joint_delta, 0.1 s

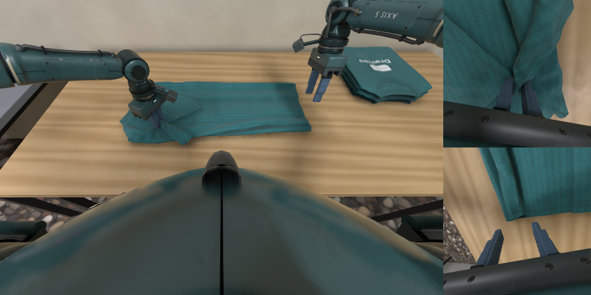R joints 101 34 -116 61 -67 91 -68, 535 -294 915, -27 -1 -96, 96 0 -27, 50. L joints 95 41 -116 92 93 -67 -66, 493 220 825, 0 0 -100, -90 44 0, 16. Torso joints 362. Base. Head 0 57. Camera 99 0 1276, 54 0 -84, 0 -100 0

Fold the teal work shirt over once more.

R500500500499500500500500 L497495502491502500496492 E500499
